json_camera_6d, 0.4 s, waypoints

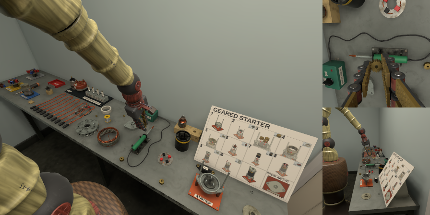R -86 83 758, 10 60 79, -47 73 -50, 20. Base. Camera 710, 2 -80 -60
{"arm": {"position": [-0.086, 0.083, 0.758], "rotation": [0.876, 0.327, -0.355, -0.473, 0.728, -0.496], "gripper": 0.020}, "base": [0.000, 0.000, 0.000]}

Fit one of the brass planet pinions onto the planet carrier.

{"arm": {"position": [0.034, 0.122, 0.669], "rotation": [0.867, 0.252, -0.430, -0.466, 0.716, -0.520], "gripper": 0.010}, "base": [0.000, 0.000, 0.000]}
